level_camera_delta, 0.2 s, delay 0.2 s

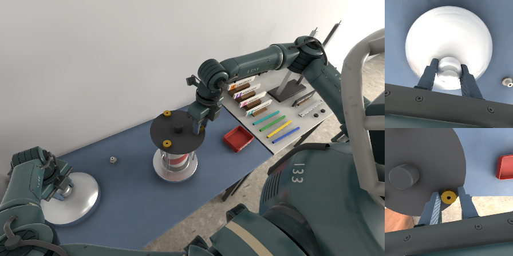R 82 483 403, 0 100 1, 68 0 73, 33. L -360 678 239, 0 100 0, 27 0 96, 39. Base. Camera 766, 9 77 63, 99 -11 0

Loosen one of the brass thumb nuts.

R500500500499610500500 L500502500500500500490
